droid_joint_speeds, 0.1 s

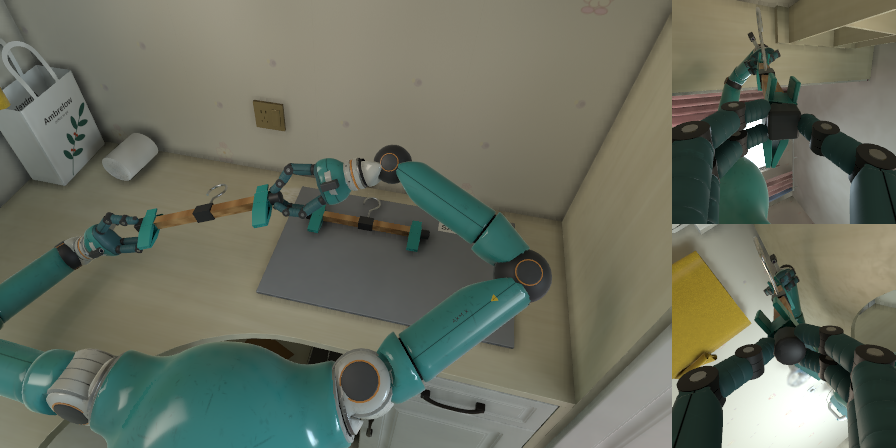R joints 141 91 -78 113 163 -49 160, 442 -51 325, -3 93 -36, -47 -33 -82, 13, tips 0 -14 145, 12 16 146, -12 18 146. L joints 27 88 -4 103 25 76 -109, 439 272 213, 1 -88 48, 2 48 88, 20, tips 0 19 145, 12 -19 146, -12 -19 146. Torso joints 269. Base. Camera -222 -209 987, 67 5 -74, 6 -100 -1

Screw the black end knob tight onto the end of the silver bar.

[0.03, -0.04, -0.05, -0.06, 0.07, -0.08, 0.37, 1.00, 0.000, -0.130, 0.050, 0.000, 0.090, 0.040, 0.000, 0.100, 0.040, 0.00, 0.00, 0.00, 0.00, 0.00, 0.00, 0.00, 0.96, 0.000, 0.000, 0.000, 0.000, 0.000, 0.000, 0.000, 0.000, 0.000, 0.000, 0.000, 0.000, 0.00]
